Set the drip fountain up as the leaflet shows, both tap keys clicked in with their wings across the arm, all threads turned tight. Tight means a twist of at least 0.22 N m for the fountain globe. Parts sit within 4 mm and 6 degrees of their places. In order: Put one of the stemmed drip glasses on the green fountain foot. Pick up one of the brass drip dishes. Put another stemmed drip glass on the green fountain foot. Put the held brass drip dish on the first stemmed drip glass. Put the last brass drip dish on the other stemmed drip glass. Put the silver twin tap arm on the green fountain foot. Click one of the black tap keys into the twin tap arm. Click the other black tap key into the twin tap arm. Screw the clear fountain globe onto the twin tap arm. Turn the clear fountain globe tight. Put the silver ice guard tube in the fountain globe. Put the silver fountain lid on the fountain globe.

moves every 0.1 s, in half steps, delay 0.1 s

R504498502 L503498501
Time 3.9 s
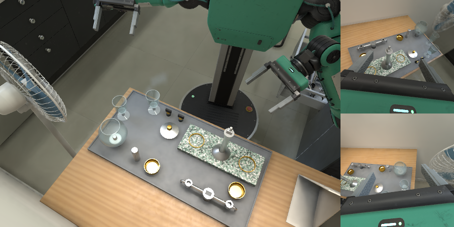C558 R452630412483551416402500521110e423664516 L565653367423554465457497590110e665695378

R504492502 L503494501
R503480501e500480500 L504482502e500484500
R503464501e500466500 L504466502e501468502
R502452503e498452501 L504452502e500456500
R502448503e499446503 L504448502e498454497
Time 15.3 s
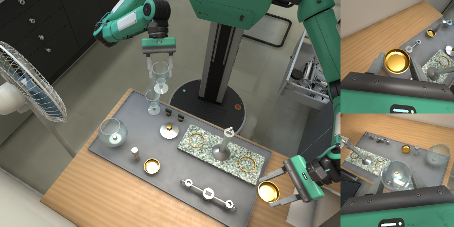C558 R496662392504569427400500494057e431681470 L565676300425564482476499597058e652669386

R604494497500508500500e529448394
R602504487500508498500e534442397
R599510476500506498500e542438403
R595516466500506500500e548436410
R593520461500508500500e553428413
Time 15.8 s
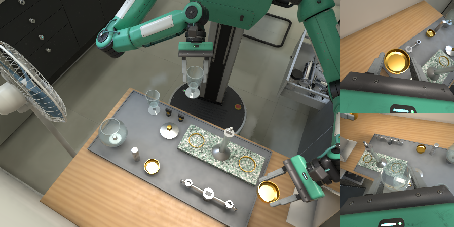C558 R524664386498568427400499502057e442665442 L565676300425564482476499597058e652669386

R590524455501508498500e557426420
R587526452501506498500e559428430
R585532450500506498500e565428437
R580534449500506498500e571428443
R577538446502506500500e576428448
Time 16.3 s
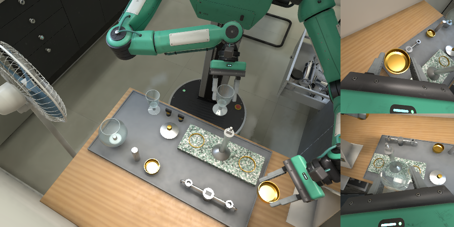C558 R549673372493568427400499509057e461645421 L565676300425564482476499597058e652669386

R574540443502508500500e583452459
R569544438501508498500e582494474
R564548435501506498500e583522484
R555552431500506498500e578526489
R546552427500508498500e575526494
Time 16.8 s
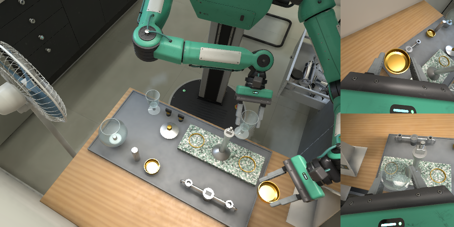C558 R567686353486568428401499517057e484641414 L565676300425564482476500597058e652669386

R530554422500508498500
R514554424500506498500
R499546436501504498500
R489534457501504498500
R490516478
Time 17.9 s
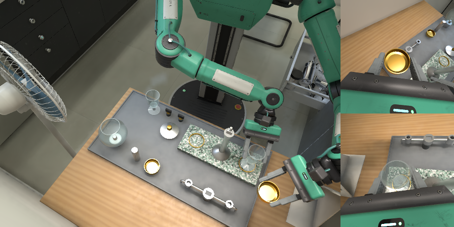C558 R570701333482568429403499524057e497648414 L565676300425564482476499597058e652670386

L497498503
hold
hold
hold
R499502504 L499496504
R499508506
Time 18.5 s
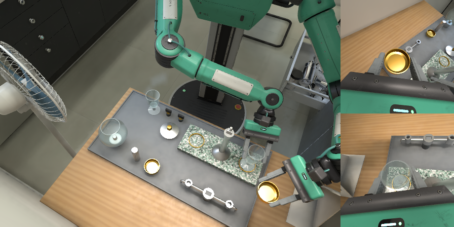C558 R570701334482568429403499524057e497648414 L565676300425564482476499597058e652670386

R498510507
R499510504
R499506502
hold
hold
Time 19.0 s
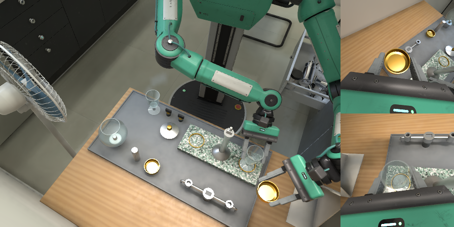C558 R570703334482568429403500524057e497649415 L565676300425564482476500597058e652670386

R499498502500500500500
hold
hold
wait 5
R499496502500500500518
R499498502
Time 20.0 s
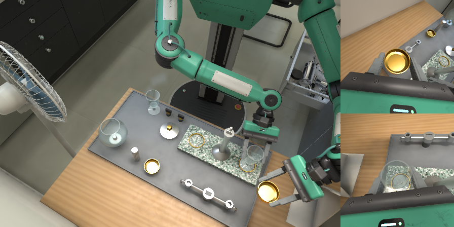C558 R570703334482568429403500524071e497649415 L565676300425564482476499597058e652670386

hold
hold
R499494504
R499478504
R499460502
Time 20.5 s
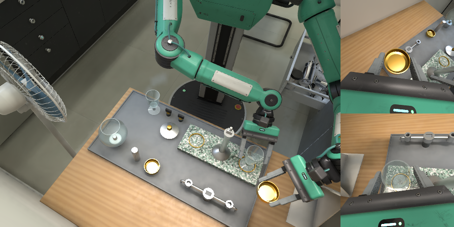C558 R570701334482568429403500524075e497648414 L565676300425564482476499597058e652670386

R499448502
R497442505502498500500
R491428506502494500500
R484416512500490500500
R471412524500486500500
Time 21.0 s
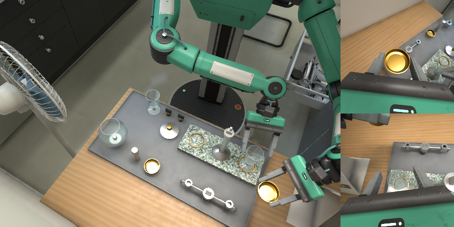C558 R568683335486568428402500519075e491639413 L565676300425564482476499597058e652670386

R457414535500484500500
R443428545500484500500
R432442552502486500507
R425456556502486500500
R422468560500484500500e398484536
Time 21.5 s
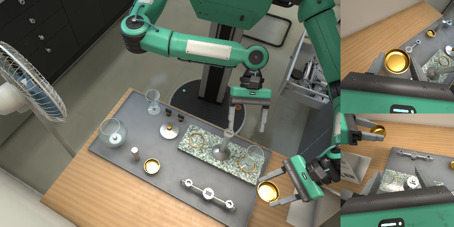C558 R553665347497569428400500505082e466631417 L565676300425564482476499597058e652670386

R419478563500484500500e396486544
R417486564502486500500
R417492564502486500500
R417500566502484500500
R417508566502484501500e402504578
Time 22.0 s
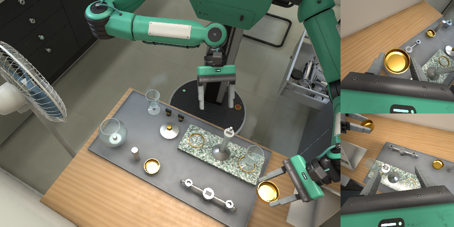C558 R530662364508569428401500489082e437629432 L565676300425564482476499597058e652670386

R417512566502486501500e406504585
R417516566502486500500e414504593
R419520563502484500500e418504603
R419524563502484500500e424508611
R423530562502484500500e434506615
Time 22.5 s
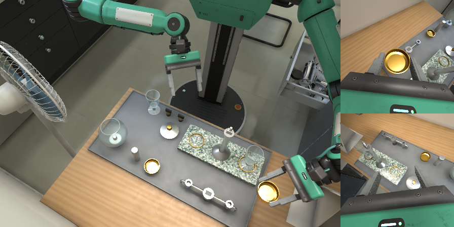C558 R508667382518570431403500475082e414630460 L565676300425564482476499597058e652670386

R424534560500486500500e443506619
R424538560500486500500e452504623
R430546558502484500500e462502621
R433554556502484500500e472500614
R440564550500484500500
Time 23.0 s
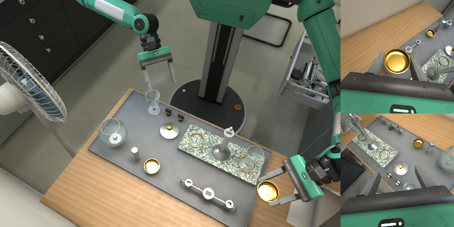C558 R487679398528570435408500461082e401631494 L565676300425564482476500597058e652670386

R450570541500486500500
R467564527502488500500
R485552514502492501500
R498530507
hold
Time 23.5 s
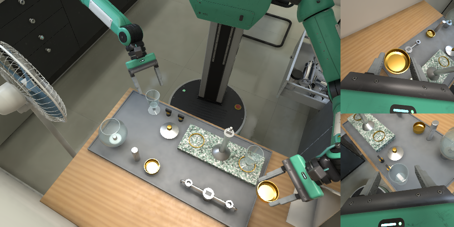C558 R479694404534571438412500452082e400633506 L565676300425564482476500597058e652670386

R500498502500500500500
hold
hold
hold
R502498501
R504498501
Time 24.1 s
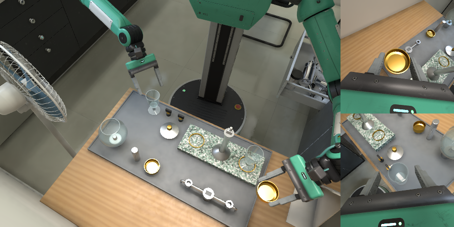C558 R479694404534571438412501452082e400633506 L565676300425564482476500597058e652670386

R506498501
hold
hold
hold
R506518490
R510540481498500500500
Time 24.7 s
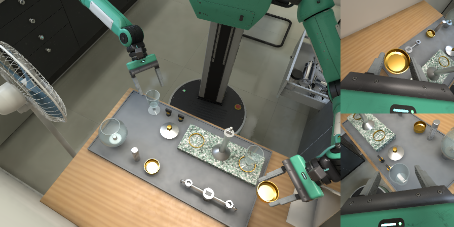C558 R480695403534571438412500452082e401635504 L565676300425564482476500597058e652670386

R510554481e506526468
R505558488
R503546497
R500528502
R500510502
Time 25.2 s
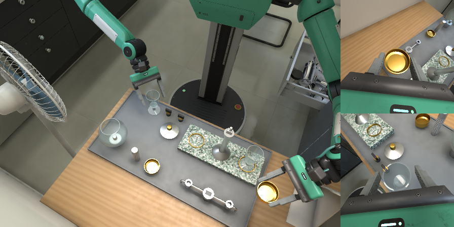C558 R482708400534571438412500452082e402642499 L565676300425564482476500597058e652670386

R502502501
hold
R500498502500500500469
hold
hold
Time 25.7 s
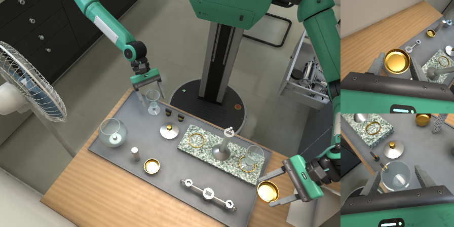C558 R482709400534571438412500452065e402642499 L565676300425564482476500597058e652670386

hold
hold
R500500502500500500493
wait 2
R502476501500498500500
R508450498500496500500
R519430487498494500500e497468478
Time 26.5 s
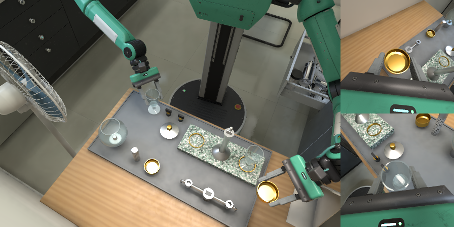C558 R482704399535571438413500451057e402639499 L565676300425564482476500597058e652670386

R533422475498494500500e502466456
R552432460500492500500
R563450447500492500500
R568468440500494500500
R570480440498494500500e534504403
